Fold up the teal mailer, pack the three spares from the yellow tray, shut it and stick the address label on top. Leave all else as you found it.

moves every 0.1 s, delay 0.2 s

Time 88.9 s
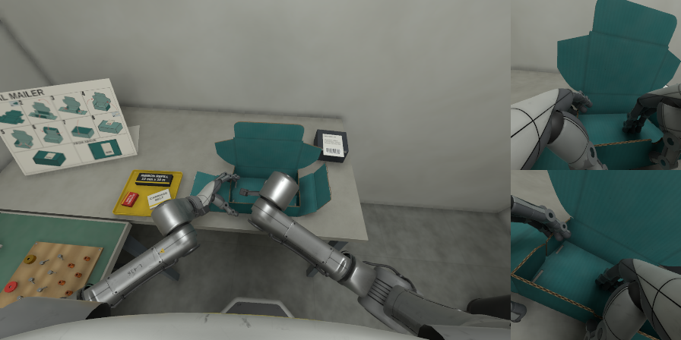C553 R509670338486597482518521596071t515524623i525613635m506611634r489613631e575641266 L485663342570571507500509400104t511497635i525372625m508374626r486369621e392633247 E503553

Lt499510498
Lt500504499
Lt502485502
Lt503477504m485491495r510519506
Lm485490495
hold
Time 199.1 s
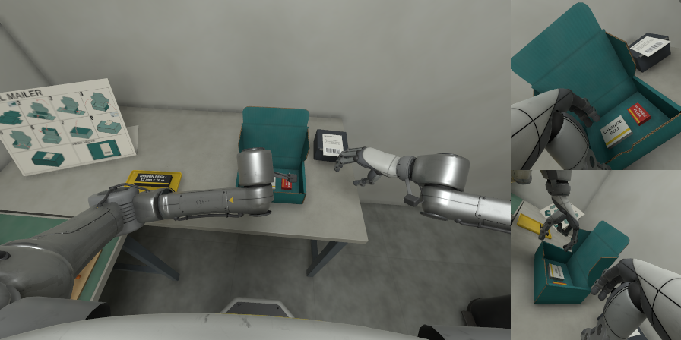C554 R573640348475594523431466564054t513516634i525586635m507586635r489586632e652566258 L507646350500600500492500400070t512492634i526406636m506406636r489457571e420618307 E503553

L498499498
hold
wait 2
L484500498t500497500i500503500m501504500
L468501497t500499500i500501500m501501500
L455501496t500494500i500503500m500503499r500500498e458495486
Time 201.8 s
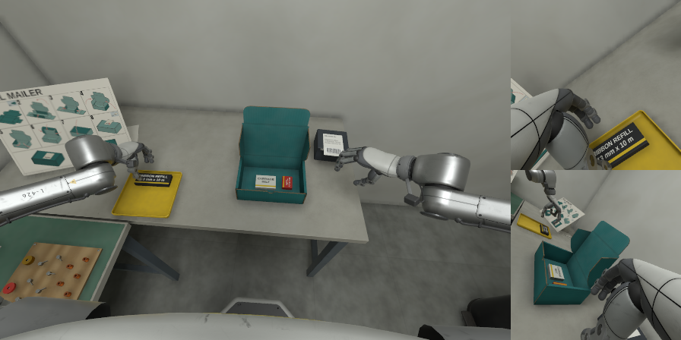C554 R573639348475594523431466564054t513516634i525586635m507586635r489586632e653566258 L405655366500600499494499400060t512487634i525411636m507411635r489457571e355581270 E503553

hold
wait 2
L501499499
hold
L501499500
hold
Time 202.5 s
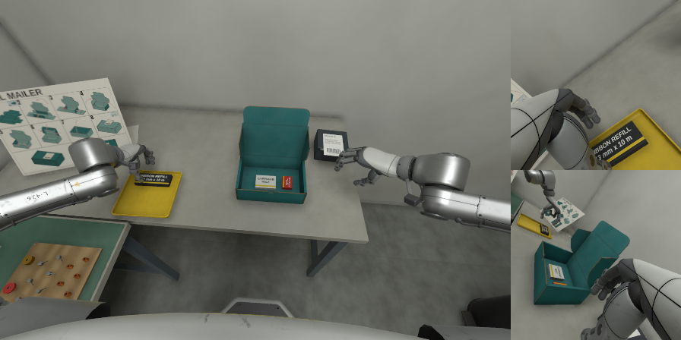C554 R573639348475594523431466564054t513516634i525586635m507586635r489586632e652566258 L405656366500600500494500400060t512487634i525411636m507411635r489457571e355582270 E503553

L500499499
hold
L500505498
L500515498
L499522498
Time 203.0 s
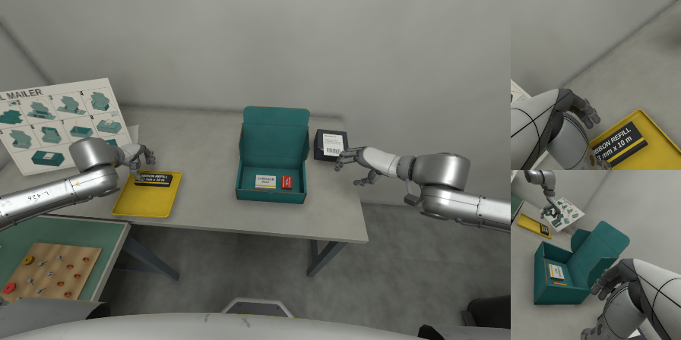C554 R573639348475594523431466564054t513516634i525586635m507586635r489586632e652566258 L405656366500600500494500400060t512487634i525411636m507411635r489457571e355582270 E503553

L500523498
L500520498e506513500
L500517498e505510501
L500513498
L500511499
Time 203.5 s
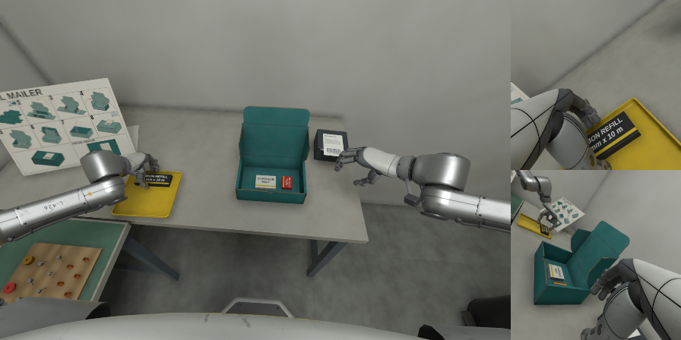C554 R573639348475594523431466564054t513516634i525586635m507586635r489586632e652566258 L405668366500600500494500400060t512487634i525411636m507411635r489457571e358590269 E503553

L500508499
hold
L500500499500499499500
hold
L500500499500500500500m500498500
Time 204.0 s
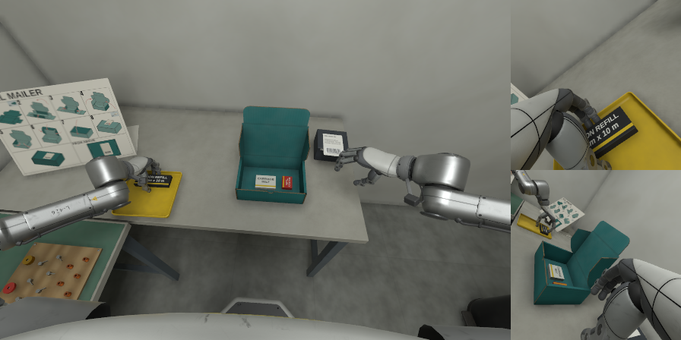C553 R573639348475594523431466564054t513516634i525586635m507586635r489586632e652566258 L405672366500600500495500400060t512487634i525411636m507412635r489457571e359593269 E503553

Lt501497500i500503500m500503500
Lt501495500i500505500m500505500
hold
Lt501496500i500505500m500505500
Lt501496500i500505500m500505500
Lt501496500i500505500m500505500
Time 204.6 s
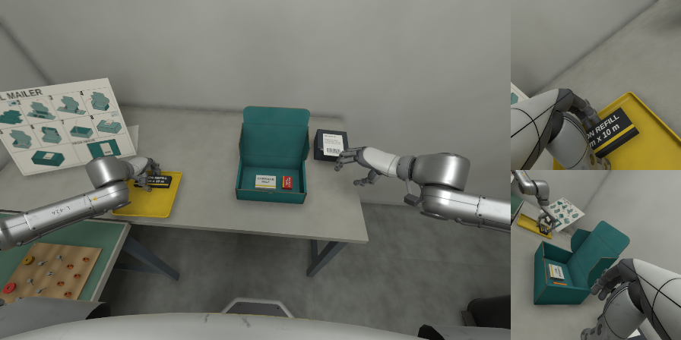C554 R573639348475594523431466564054t513516634i525586635m507586635r489586632e652566258 L405672366500600500495500400052t513484634i525415636m507416635r489457571e359593268 E503553

Lt501496500i500505500m500505500
Lt500500499i500501500m500501500
Lt500495499i500502499m500501499r500500499
Lt501492499i500502499m500502499r500500497
Lt501492499
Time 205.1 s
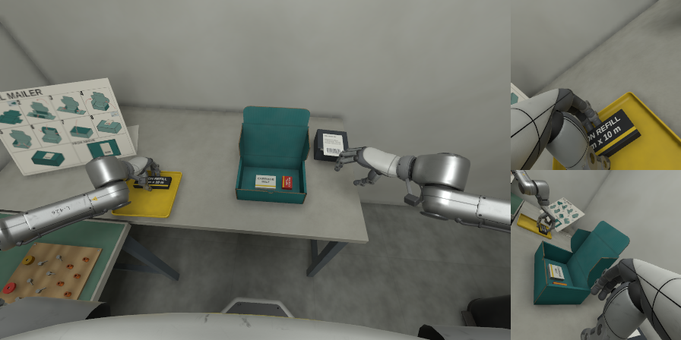C553 R573639348475594523431466564054t513516634i525586635m507586635r489586632e652566258 L405672366500600500495500400045t513482634i525420636m507420636r489457571e359593269 E503553

Lt500493500i500503500m500504500r500500497
Li500504500r500500497
Lt500494499m500504499r500500497
Lt500493499r500500497
L500494499
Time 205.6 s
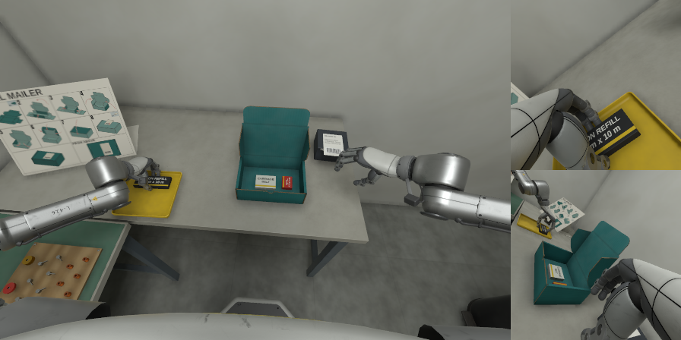C554 R573639348475594523431466564054t513516634i525586635m507586635r489586632e652566258 L405672366500600500495500400044t513480634i526420635m507420636r489457567e359593269 E503553

L500486499t500493499r500499498
L500474500
L500462499
L508457496r500499499
L522459492
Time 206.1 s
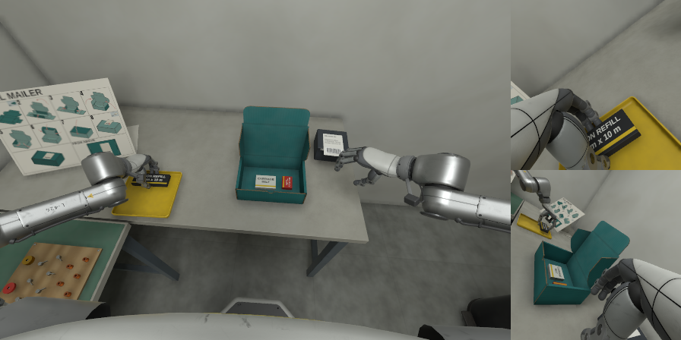C554 R573639348475594523431466564054t513516634i525586635m507586635r489586632e652566258 L405666366500600500495500400044t513481634i526420636m507420635r489456563e358589269 E503553

L536469488e501494510
L547485484500501500500e509510513
L554494483e515524515
L555497482e520530517
L555497482499501500500e523531519
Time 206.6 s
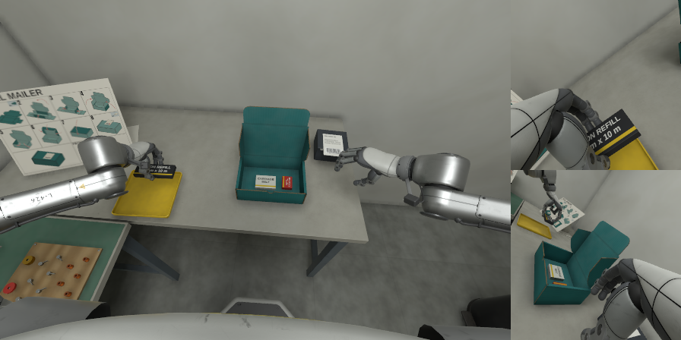C553 R573640348475594523431466564054t513516634i525586635m507586635r489586632e652566258 L419649361500600501494501400044t513481634i526420636m507420635r489455562e357584272 E503553

L555498481e527531521
L553497482500501500500e529529521
L548497484e530527520
L539498487e527522517
L529498490
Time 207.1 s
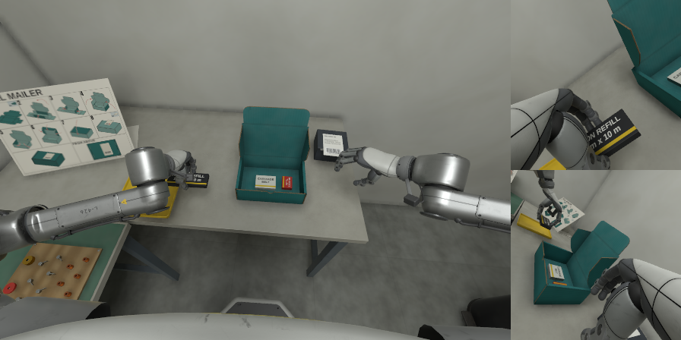C554 R573640348475594523431466564054t513516634i525586635m507586635r489586632e652566258 L449648351500600500493500400044t513481634i526420636m507420635r489455562e370601282 E503553

L518498493499501499500
hold
L500500498
hold
hold
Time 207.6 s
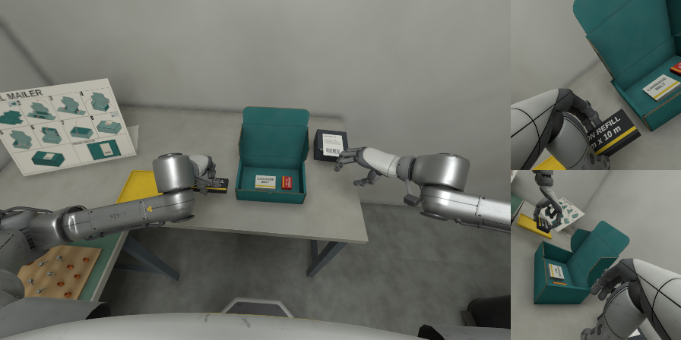C554 R573640348475594523431466564054t513516634i525586635m507586635r489586632e652566258 L463648347500600500492500400044t513481634i526420636m507420635r489455562e379608287 E503553

hold
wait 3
L514500501501500500500
L531501502
L546501503e542518526
L555502503e551517529
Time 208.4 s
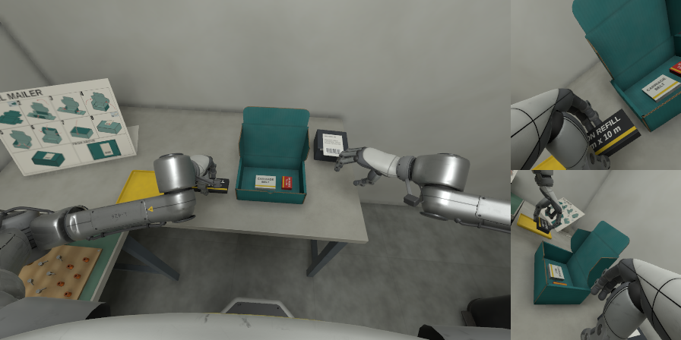C553 R573640348475594523431466564054t513516634i525586635m507586635r489586632e652566258 L466648347501600500492500400044t513481634i526420636m507420635r489455562e382610288 E503553

L560501504e557515528
L559501506e558511525
L552502517e552504524
L542504530e543497523
L527511537e529493518
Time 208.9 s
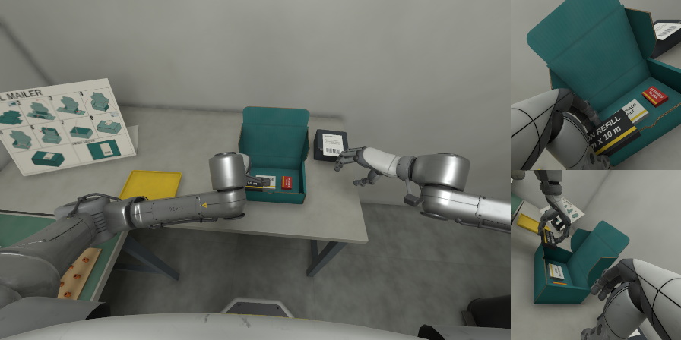C554 R573640348475594523431466564054t513516634i525586635m507586635r489586632e652566258 L495649349500600500492500400044t513481634i526420636m507420635r489455562e409618302 E503553

L513519537
L503527524
L499531508
L498527500
L497520499
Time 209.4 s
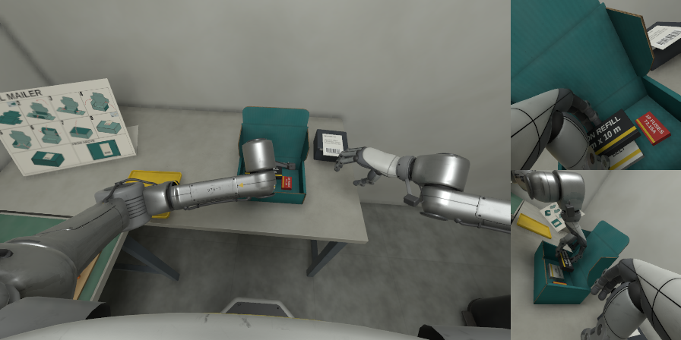C554 R572640348475594523431466564054t513516634i525586635m507586635r489586632e652566258 L509658366500600499492499400044t513481634i526420636m507420635r489455562e424617309 E503553

L497515499
L498511499e500501499
L499506499
hold
L498500499
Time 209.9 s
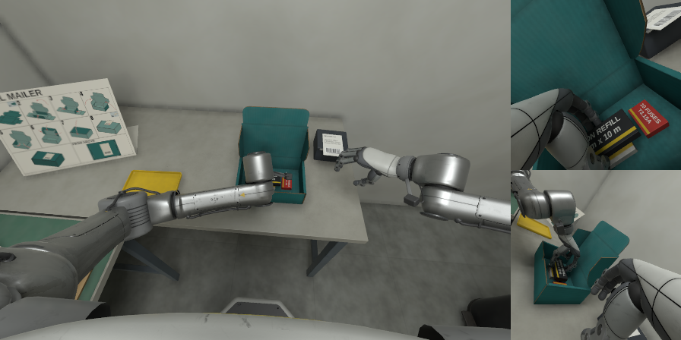C554 R573640348475594523431466564054t513516634i525586635m507586635r489586632e652566258 L509669366500600500492500400044t513481634i526420636m507420635r489455562e424620306 E503553

hold
Lt502494500i499502500m500502500
Lt501498500i500501500m500501500
Lt500501500i500499500m500499500
hold
Lt500501500i500499500m500499500
Lt500501500i500499500m500499500
Lt500503500i500497500m500497500
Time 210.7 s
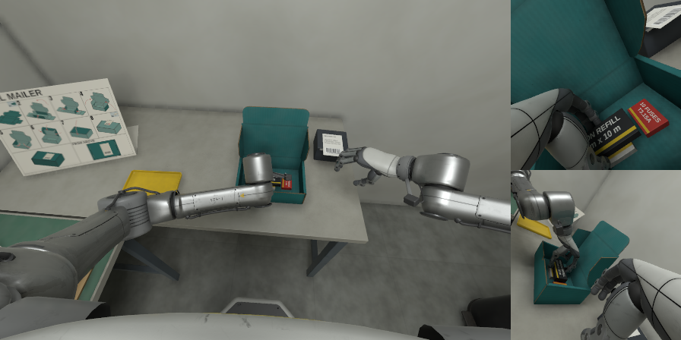C554 R573640348475594523431466564054t513516634i525586635m507586635r489586632e652566258 L509670367500600500492500400047t513482634i526419636m507419635r489455562e424620306 E503553

Lt499506500i500492500m500493500r500501503
Lt499505500r500501505
Lt500502500r500501506
Lr500501505
Lr500501504
Lm499499500
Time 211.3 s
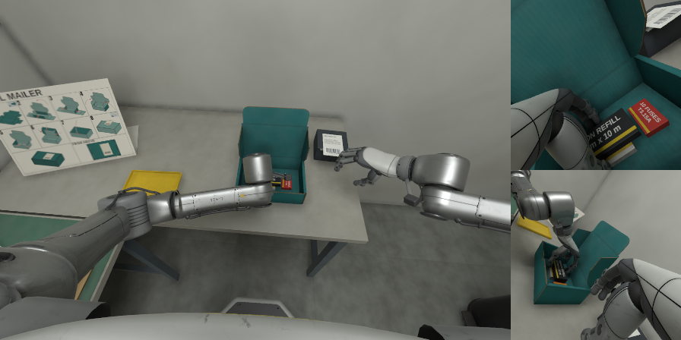C554 R573639348475594523431466564054t513516634i525586635m507586635r489586632e652566258 L509670367500600500492500400059t512487634i526411636m507412635r489456567e424620306 E503553

Lr500500501
hold
L499498499
L499497499
L499497499
L499494499
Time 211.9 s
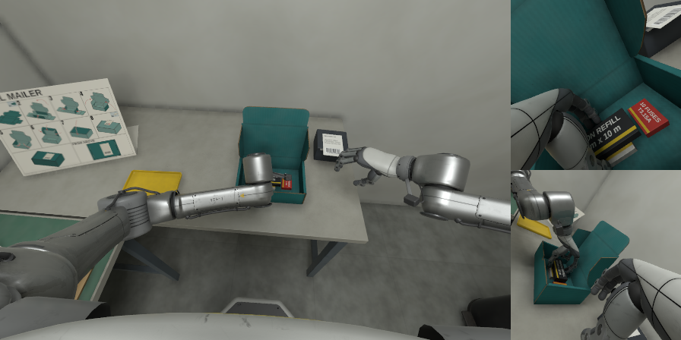C554 R573640348475594523431466564054t513516634i525586635m507586635r489586632e652566258 L509670366500600500492500400060t512487634i526411636m506411635r489457571e424620306 E503553

L499480499
L499466497
L497457487e495490509
L494454474e493492506
L492464463e492499499
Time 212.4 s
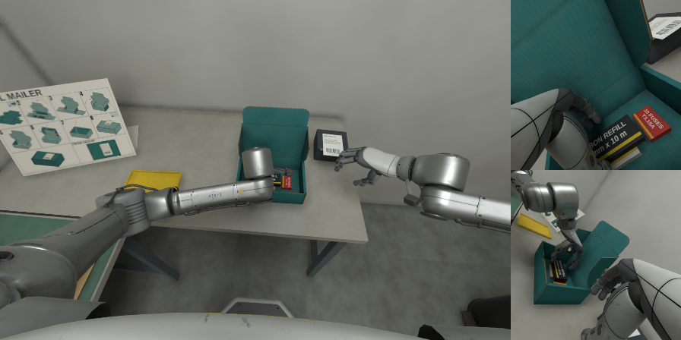C554 R573640348475594523431466564054t513516634i525586635m507586635r489586632e652566258 L509661366501600500492500400060t512487634i526411636m506411635r489457571e423619308 E503553

L491478459e494505493
L494489473
hold
hold
hold
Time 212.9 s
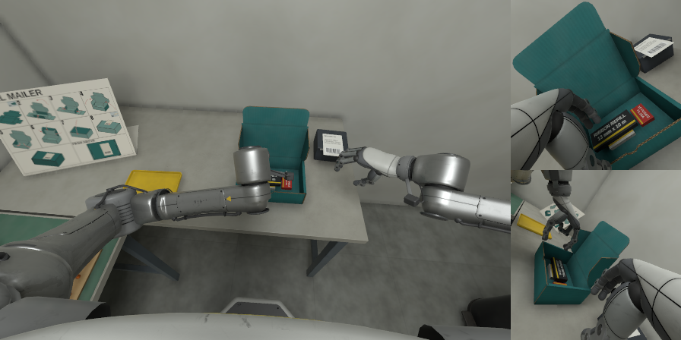C553 R573639348475594523431466564054t513516634i525586635m507586635r489586632e652566258 L505645351501600501492501400060t512487634i526411636m506411635r489457571e419618307 E503553

L499499498
Re500503499
Re499508497
R499499499e499513494
Re498518492
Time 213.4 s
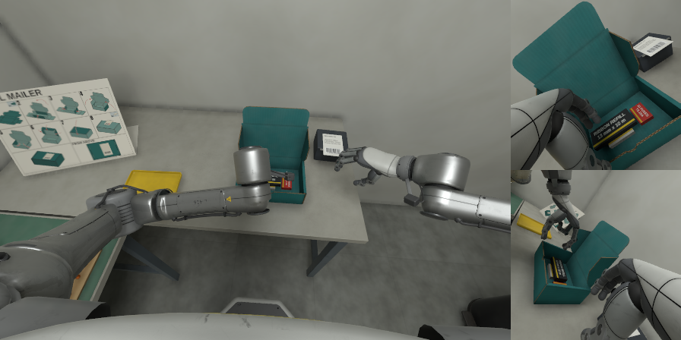C554 R573639348475594523431466564054t513516634i525586635m507586635r489586632e652566257 L505645350500600500492500400060t512487634i526411636m506411635r489457571e419618307 E503553

Re497522490
Re495526489
Re493531487
Re490537486
Re486543485
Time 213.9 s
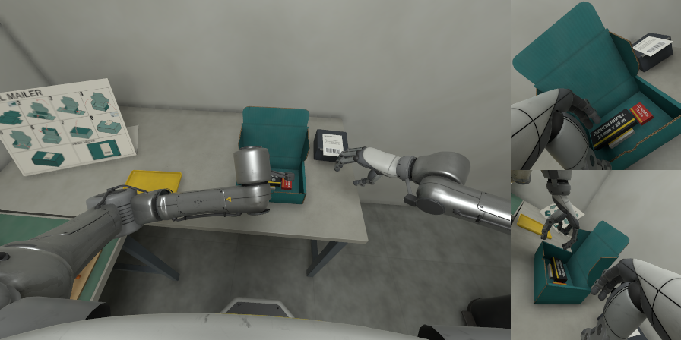C554 R573640348475594523431466564054t513516634i525586635m507586635r489586632e651577252 L505645350500600500492500400060t512487634i526411636m506411635r489457571e419618307 E503553

Re480548485
Re474552486
Re468554489
Re465550492
Re477529497
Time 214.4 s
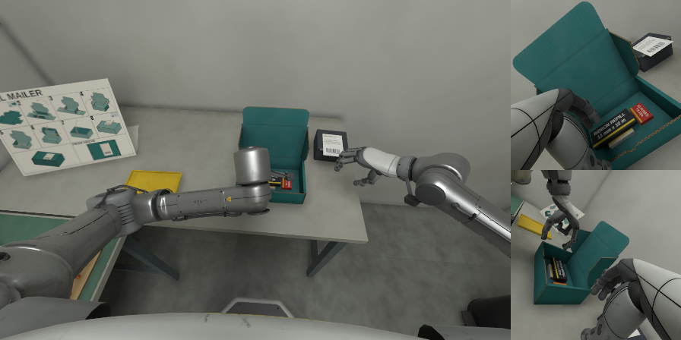C554 R573639348475594523431466564054t513516634i525586635m507586635r489586632e642600243 L505645350500600500492500400060t512487634i526411636m506411635r489457571e419618307 E503553

hold
hold
R499499499
hold
R498499505499497501500t500503500i500497500m500497500r500496500 L500492500t501496500i500503500m500503500
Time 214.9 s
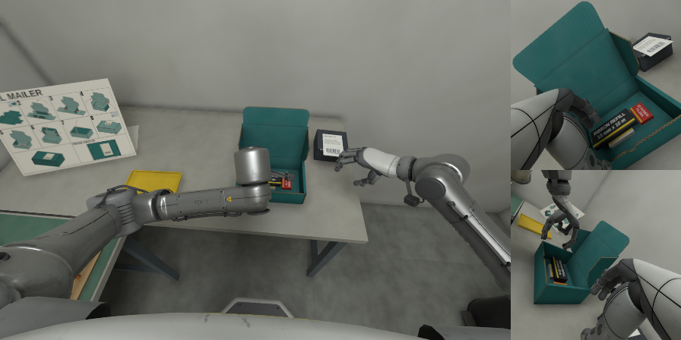C554 R573640348475594523431466564054t513516634i525586635m507586635r489586632e632614241 L506645350500600500492500400060t512487634i526411636m506411635r489457571e419619307 E503553

R497500517498492502500t501504500i500495500m500495500r500495500 L503480500t501493500i500507500m500507500
R496500529497487503500t501504500r500495500 L506466502t502490500i500510500m500510500
R495500539495482504500t501504500i500495500m500495500r500495500e492488562 L508455503t501496500i500505500m500505500e519483522
R494500545495479505500t501504500i500496500m500495500r500494500 L509448505499500501500t501497500i500505500m500505500e522478526
R492499547495478506500t501504500i500496500m500495500r500495500 L508446510m500501500e524475526
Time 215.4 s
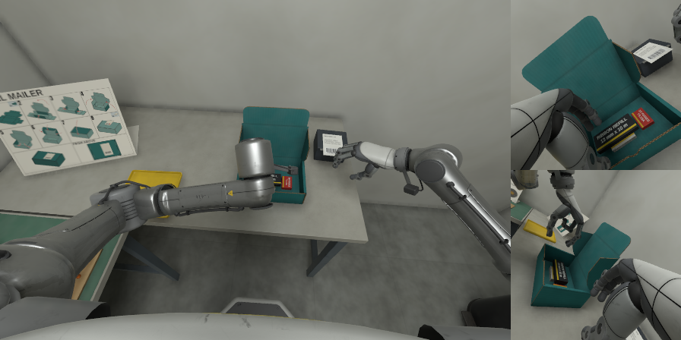C553 R572640355470594517425466557046t513519634i525581635m507581635r489582632e633610252 L507637351501600500492500400047t513481634i526417636m506417635r489457571e423616310 E503553

R491499545495479506500t501504500i500496500m500495500r500494500 L507449515t500491499i499506499m500505499r500499499e516467529
R488501541495480505500t501504500i500496500m500495500r500494500 L505456521t500499500i500501500m500501500r500500501e503453533
R484504538496483503500t501504500i500496500m500495500r500494500 L503462526t500496499i500502499m500503499r500500501e493441534
R471510532497488502500t501504500i500496500m500495500r500494500 L501461532t500503500i500498500m500499500e488430533
R458518525498492501500t501504500i500496500m500495500r500494500 L501463537e488429527
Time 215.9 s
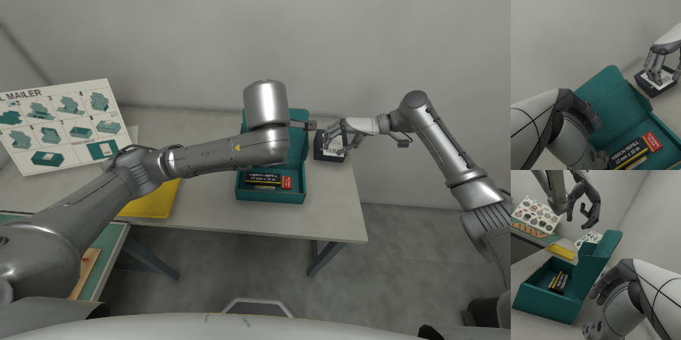C554 R567641379457590493412460526033t514525634i525575635m507574635r489573632e617602292 L512611358499600499492499400034t515474634i525424635m506423635r489456571e430599325 E503553

R451523518t501504500i500496500m500495500r500494500 L501475540e495451516
R449524512t501504500i500496500m500495500r500494500 L501490539t500501501e501476507
R448524506t501504500i500496500m500495500r500494500 L501502531e504495502
R448522502t501504500i500496500m500495500r500494500 L500507521e503502500
R450520496t501504500i500496500m500495500r500494500 L500507511
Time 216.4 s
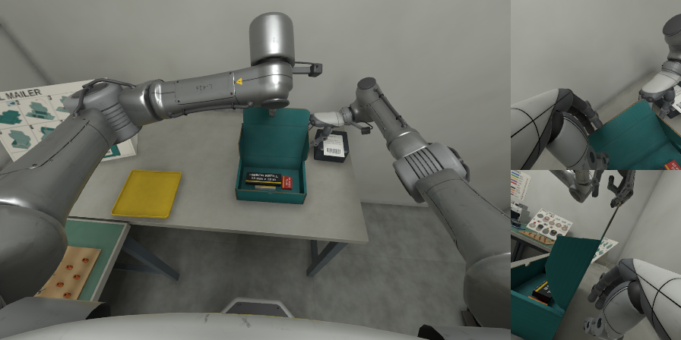C554 R545651392455588484411458515020t515531634i525569635m507566635r489563632e588593316 L514596378499600499492499400038t514476634i525423635m506423635r489457572e428570336 E503553

R454515491501500499500t501504500i500496500m500495500 L499503503
R465510489t501504500i500496500m500495500
R476506490t501504500i500495500m500495500
R488502494t501504500i500495500
Rt501504500i500495500
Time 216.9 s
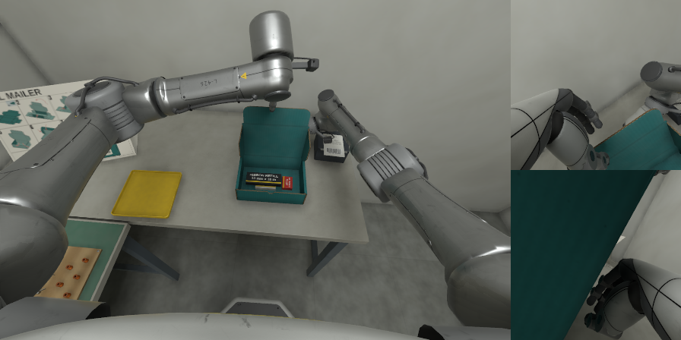C554 R520661391457589484410459515007t516537634i525563635m507558635r489556632e573598317 L514598384500600499492499400038t514476634i525422635m506422635r489457572e429570336 E503553

Rt501504500i500495500
Rt501504500
Rt501504500
Rt500502499i499498499m500499499
Rt501514495i498491497m499496498
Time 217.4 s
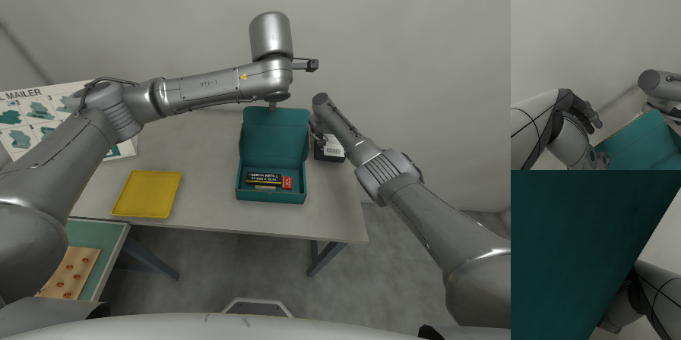C554 R517662391457589484410459515000t517543634i525556636m507555635r489555632e572599317 L514598384500600499492499400038t514476634i525422635m506422635r489457572e428570336 E503553

Rt502522490i497487494m499493496 L500499498
Rt501513496i498492497m500497499
Rt500502499i499497498m501500500
Rt500499500i499498500m500501501
Ri499498499
R500498496 Lt500498500
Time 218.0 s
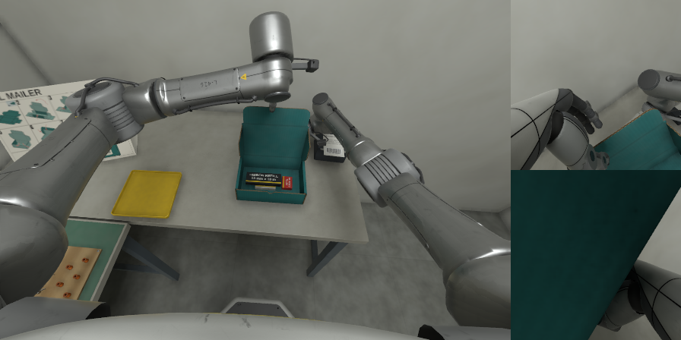C554 R517662391457589484410459515000t518545634i526555635m507553635r489555632e572599317 L514598384500600499492499400038t514476634i525422635m506422635r489457572e428571336 E503553

R500498494 L500502498t501494500i500504501m500503501
R500498492 L500507498m500504501
R501498491500501500500 L500510498t501495500i500505500m500504500
R501498491i500501500 L499511498t501495500i500506500m500506500
R500497493 L499510499t501496500i500507500m500506500
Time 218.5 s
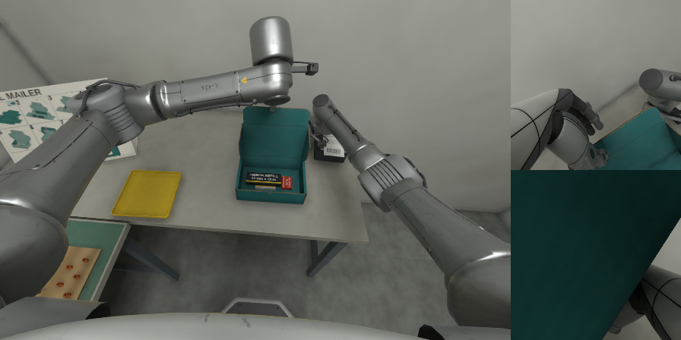C554 R517662389457589484410459515000t517542634i524552635m506554635r489555632e574602315 L514600384500600499492499400029t515471634i525426636m506426636r489457572e428572336 E503553

L499509499t501496500i500506500
Ri501501500 L499505499t501496500i500507500m500506500
Rt501503499 Lt501496500i500507500m500506500
Ri501502500 Lt501496500i500507500m500506500
L500499498t501496500i500508499m500506499
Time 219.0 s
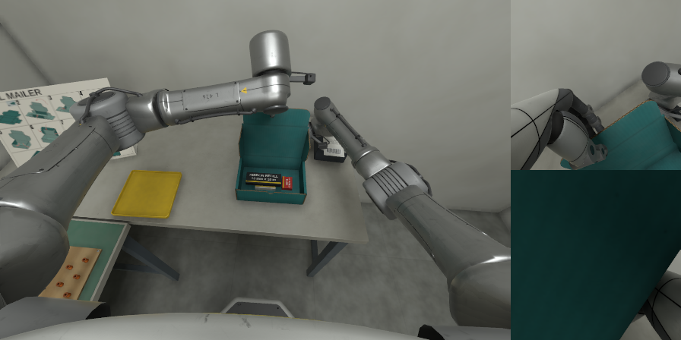C554 R517662387457589485410459516000t517542634i525552635m506554635r489555632e578605312 L514605384500600499492499400014t516465634i526435636m506434636r489457572e428575335 E503553

Ri500502500 Lt501496500i500507499m500506499
Rt501503499 Lt501496500m500505500
Lt500499500i500501500m500504500
Rt501502499 Lt501490497i498506498m500503498r500500499
Lt503476490i496512495m500508494r500500497
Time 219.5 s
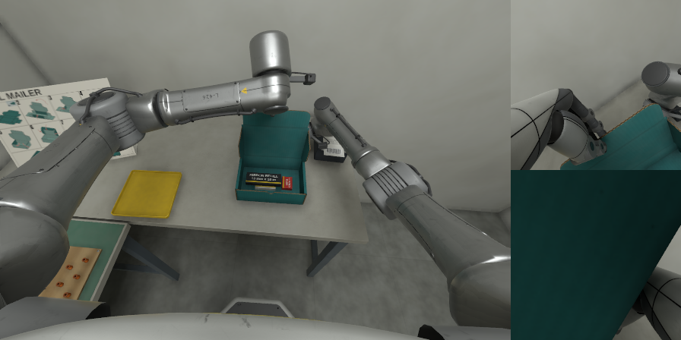C554 R517662387456589485410459516000t517542634i525552635m506554635r489555632e578605312 L514605384500600499492499400001t517460635i526444636m506443635r489457572e428575335 E503553

Ri501502500 Lt505464482i495518491m499514491
Lt504465482i495519491r500500497
Lt504465482i495520490m498515491r500500497
Lt504466483m498515492r500500497
Lt504466482i494519491r500500497
Lt504465482r500499497
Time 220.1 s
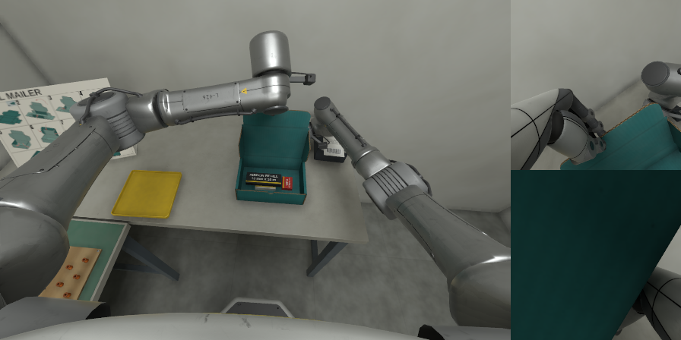C554 R517662387456589485410459516000t517542634i525552635m506554635r489555632e578605312 L514605383500600499492499400000t517457634i527445636m507444634r489457568e428575335 E503553

Lt504465482r500499497
Lt504466482r500499497
R500498496 Lt504465482r500499497
Lt504465482
Lt504466482r500499499
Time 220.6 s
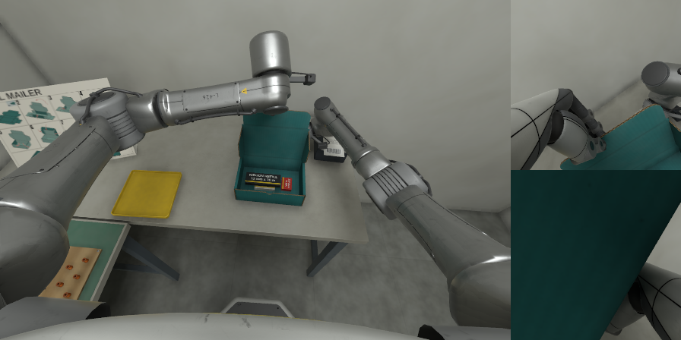C554 R517662387456589485410459516000t517542634i525552635m506554635r489555632e578605312 L514605384500600500492500400000t517458634i524445636m509444634r489455563e428575335 E503553

Lt504465482r500499499
Lt504465482m496515491
L499499498503499499500t504466482
L499499493508499499500t504466482
L499499489513500499500t504466482m499514492
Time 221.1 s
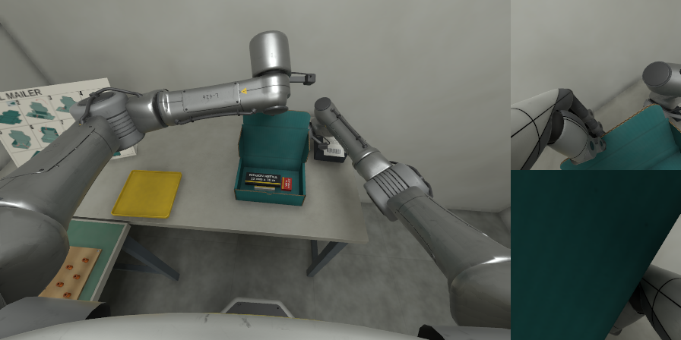C554 R517662387456589485410459516000t517542634i525552635m506554635r489555632e578605311 L514605384500600500492500400000t517457634i524445636m507444634r489454560e428575335 E503553

L499500487517500499500t504466483
L499501486518500498500t504466483
L499501486518500497500t504467483i496520490m498515491e491512493
L498502487518500496500t503467483e490512493
L498503487517501496500t503467483m498515491
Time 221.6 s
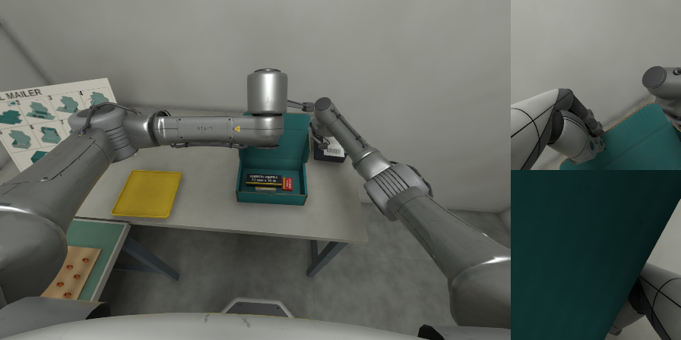C554 R517662387456589485410459516000t517542634i525552635m506554635r489555632e578605311 L514605379503596528493528404000t517457633i524444636m508444634r489454560e424581332 E503553

L498504487517501495500t503467483m501514492
L499505487517501495500t503467483
L498506487517501495500t503468483m497516490
L498507486517502494500t503468484m496517490e491515489
L498509487517503494500t503468484e489514489
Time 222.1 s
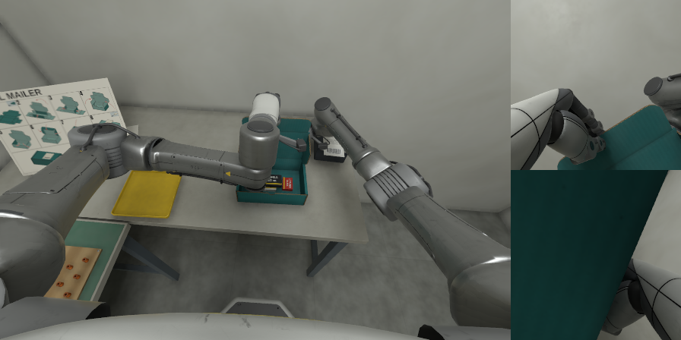C554 R517662387456589485410459516000t517542634i525552635m506554635r489555632e578605312 L513606374512581557496558419000t518456633i525443636m510443635r489454560e419589328 E503553

Ri500503500 L498511488517504494500t503469484e489514489
L497513489517505494500t502469484m499517490e489512489
L497515490517505495500t502470485i494523489
L498517492516506496500t502471486
L498519494516508497500t501472486
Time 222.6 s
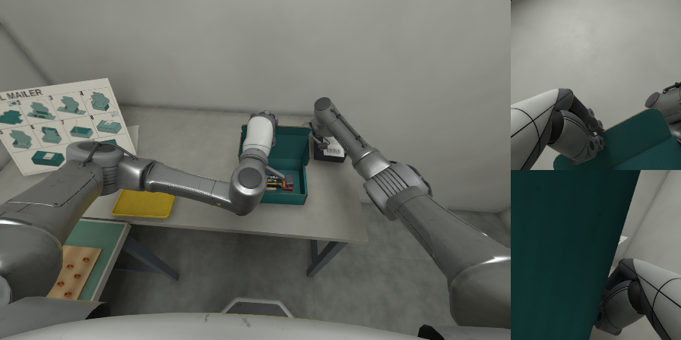C554 R517662387456589485410459516000t517542634i524552635m506554635r489555632e578605312 L513609368525557579499581442000t518454632i526441637m507442635r489454560e414596323 E503553

L498521495515509499500t501472486
Ri501503500 L498520496513509500500t502472486e494499498
Ri501503500 L498516497510508500500t502471485
Ri501503500 L499509499t502470485
Ri501503500 L500504501501501501500t502470485i492522490m498516491
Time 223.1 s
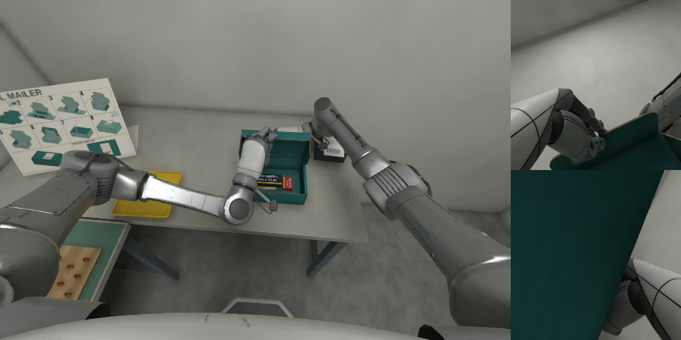C554 R517662387456589485410459516000t517542634i525552635m506554635r489555632e578605312 L512616364538532587496594468000t518456633i527443636m507443634r489454560e409600319 E503553

Ri501503500 L500502501t502470485
Ri501503500 Lt502469485
Ri501503500 Lt502469484m499515492
Ri501503500 L500502501t501482493i495512495m500508496
Ri501503500 L499504499499501501500t500498500i499501500m499501500
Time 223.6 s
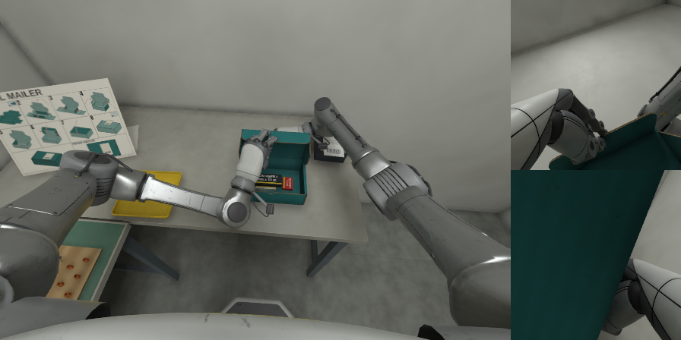C554 R517662387456589485410459516000t517542634i525552635m506554635r489555632e578605312 L512618363540529587495595471000t517456633i528443636m506444634r489454560e409600318 E503553

Ri501503500 L499506498500501502500t500501500i500499500m498499500
L499507497500500503500
L499509497501500505500i500500499m500500499
L499512497501500507500t500500499i501496500
L499513498501499508500t500503499i501492500m499496500
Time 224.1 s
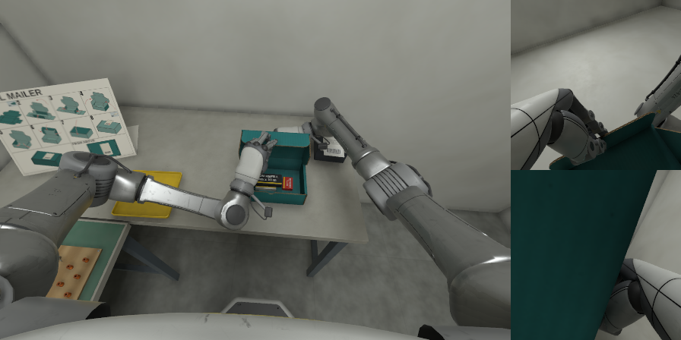C554 R517662387456589485410459516000t517542634i525552635m506554635r489555632e578605312 L512620362540530587490595472001t517459634i528442637m506441634r489454560e408600318 E503553

L499513499502498508500t499506500i500489498m500493501r500502505e503499502
L500513501502498509500i499491497m500492501r500503507
L500513503501497509500t500502501i498493496m501494500r500502508
L500513504501496508500i497497498r500501506
L501512504501496508500i497500499m501501500r500500504
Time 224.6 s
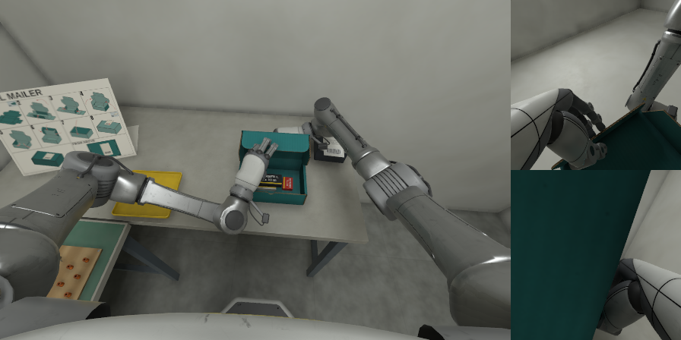C554 R517662387456589485410459516000t517542634i525552635m506554635r489555632e578605312 L511627361534532588478594475018t516465634i528430635m506431636r489456566e409600318 E503553

Ri500503500 L501512505500495508500i497504499m501504499
L501511506500494507500i499505501m501506499r500500501
L502510507499494506500i501506502m500508499r500500501
Ri501502500 L501509507499494506500i500506501m500508498
Ri501502500 L501505505498495504500i501505500m499508498
